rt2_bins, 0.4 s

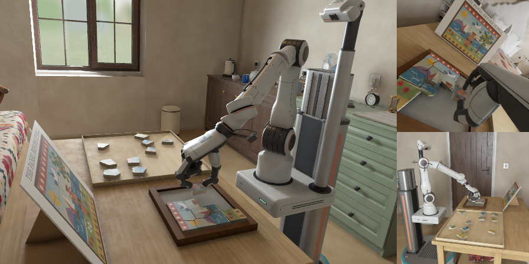R 512 161 54, 3 -4 -100, 100 -9 3, 19, tips 24 39 155, 24 93 157, 9 64 90, -15 61 80, -31 60 72. Base. Camera 931 988 529, -42 -86 -30, -90 43 7

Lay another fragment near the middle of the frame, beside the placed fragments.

0 122 158 123 127 127 121 248 128 128 128 128 128 128 128 128 128 128 128 128 128 128 128 128 128 128
